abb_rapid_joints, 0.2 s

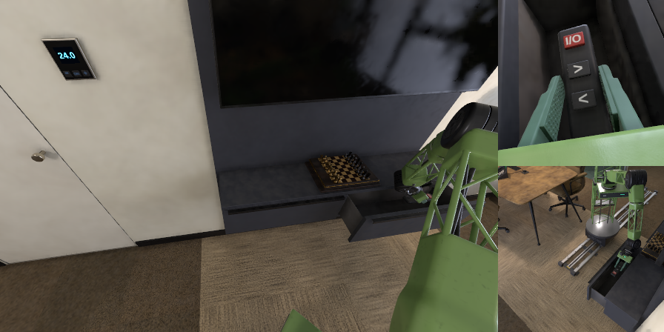R joints -2 63 92 71 -35 147, 1064 -97 174, 54 -53 -66, -70 -71 0, 43. Torso joints 608. Camera 7 244 997, 59 44 -68, 60 -80 0
MoveAbsJ [-2.0,62.5,91.9,71.3,-35.2,147.2], vmax, fine, tool0;
g_MoveTo 42.9;
Set_torso [608.0];

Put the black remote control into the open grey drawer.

MoveAbsJ [-2.1,65.6,90.9,68.5,-36.0,150.5], vmax, fine, tool0;
g_MoveTo 30.0;
